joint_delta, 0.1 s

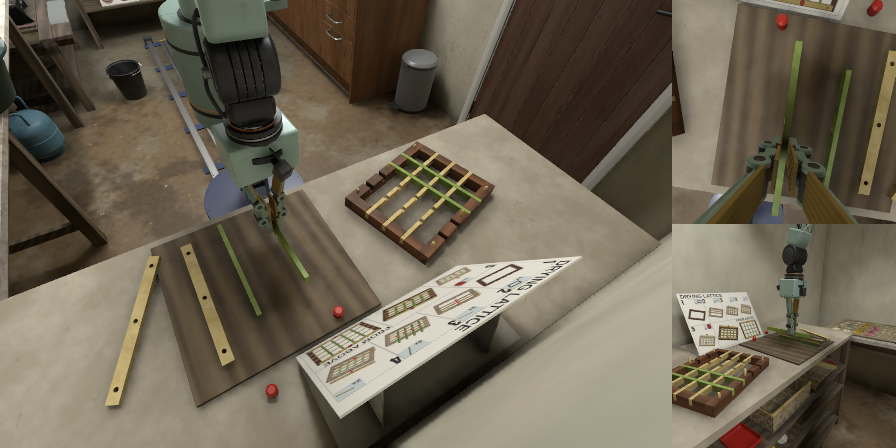R joints 10 45 119 -3 17 -10, 687 -119 106, 0 -1 -100, 4 -100 1, 9. Torso joints 222. Camera 1128 -228 680, -51 32 -80, 49 87 3

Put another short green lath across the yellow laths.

R451500502513501512491
